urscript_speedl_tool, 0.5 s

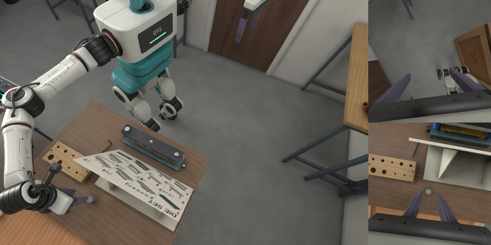R -373 757 88, 6 99 13, 90 1 -44, 47. L 314 564 805, 0 100 0, -64 0 -76, 128. Base. Camera 910, 3 88 48, 100 -4 0

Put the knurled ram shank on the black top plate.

speedl(in_tool([-0.026, -0.006, 0.156, -0.01, 0.00, 0.04]), a=5) # right
rq_move(162) # right
speedl(in_tool([0.000, 0.000, 0.000, 0.00, 0.00, 0.00]), a=5) # left
rq_move(0) # left
set_base([0.000, 0.000, 0.000])
